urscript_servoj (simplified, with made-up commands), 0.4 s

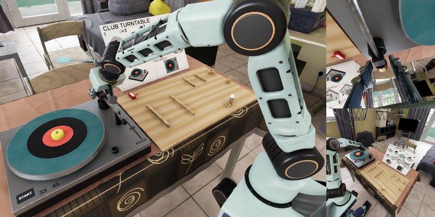R joints -43 25 -27 99 -22 25 50, 660 155 125, 64 -11 -76, 18 98 1, 48. Torso joints 147. Base. Camera 39 476 583, 52 -58 -63, -73 -69 2
servoj([-0.7592, 0.4306, -0.4733, 1.7252, -0.3797, 0.4336, 0.8648])
rq_move(166)
set_torso([0.147])
set_base([0.000, 0.000, 0.0000])

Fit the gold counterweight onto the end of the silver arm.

servoj([-0.7241, 0.4556, -0.4459, 1.6781, -0.3549, 0.4618, 0.8298])
rq_move(240)
set_base([0.000, 0.000, 0.0001])
